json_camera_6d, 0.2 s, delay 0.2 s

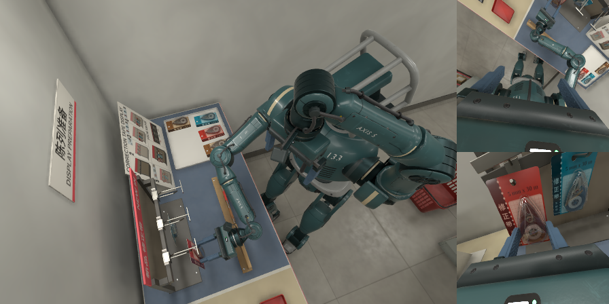R -98 369 895, -92 39 2, -29 -73 61, 52. L 139 22 562, 1 55 84, -64 -64 43, 110. Base. Camera 1106, -1 -55 -84
{"right": {"position": [-0.098, 0.369, 0.895], "rotation": [-0.254, -0.559, -0.790, -0.293, -0.734, 0.613], "gripper": 0.052}, "left": {"position": [0.139, 0.022, 0.562], "rotation": [-0.767, 0.541, -0.346, -0.642, -0.637, 0.427], "gripper": 0.110}, "base": [0.000, 0.000, 0.000]}

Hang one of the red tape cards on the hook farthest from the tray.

{"right": {"position": [-0.115, 0.378, 0.897], "rotation": [-0.237, -0.565, -0.790, -0.295, -0.733, 0.613], "gripper": 0.050}, "left": {"position": [0.139, 0.022, 0.562], "rotation": [-0.767, 0.541, -0.346, -0.642, -0.637, 0.427], "gripper": 0.110}, "base": [0.000, 0.000, 0.000]}
